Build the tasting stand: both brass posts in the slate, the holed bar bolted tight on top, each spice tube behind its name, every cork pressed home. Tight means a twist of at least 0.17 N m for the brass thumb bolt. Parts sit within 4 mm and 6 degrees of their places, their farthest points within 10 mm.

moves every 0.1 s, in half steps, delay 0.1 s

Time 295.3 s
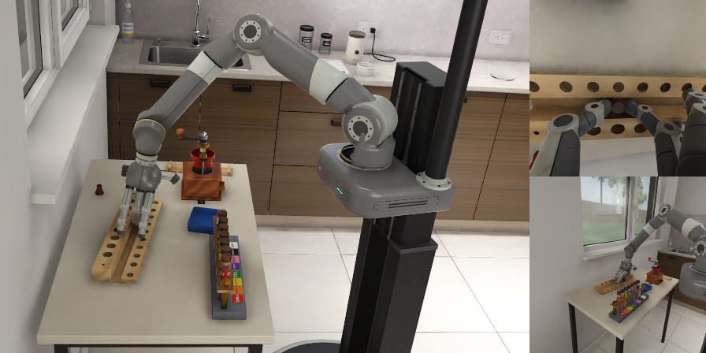C527 R429756670489599490497490401019t500478676i530607670m500521678r470607670e505617687

R534428487499518498500i500492504r500492504
R552428478500536497500
R568436472502554499500
R577444467500562500500i500497501r500497501
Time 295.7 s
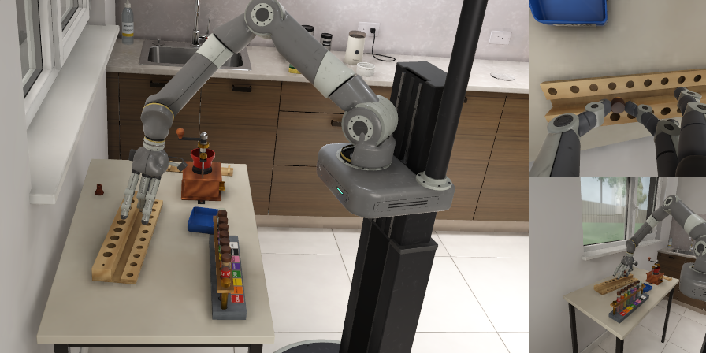C527 R436742668488599492482490402019t500478676i530598675m500521678r470598675e512602682

R583452465499562498500
R585460465499562498500
R584466463499564498500
R586468462500564497500
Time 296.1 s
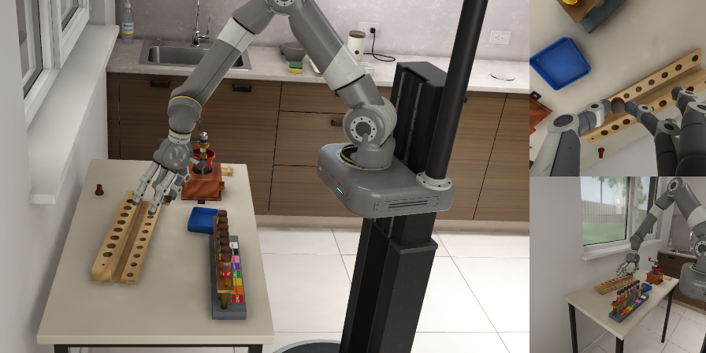C527 R454731660485599498439489422019t500478676i530595676m500521678r470595676e523583667

R588470462500562497500
R588472462500562497500
R587474464500562497500
R583480465500552500500
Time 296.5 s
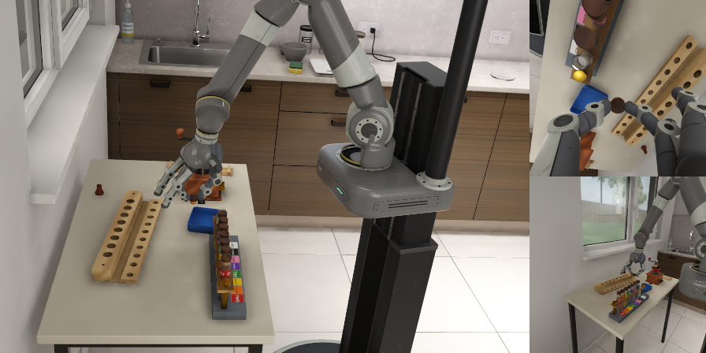C527 R473724652486599505409489460019t500478676i530595676m500521678r470595676e536572650

R575486468500540500500
R556498477500522497500
R535510486500508497500
R513510494
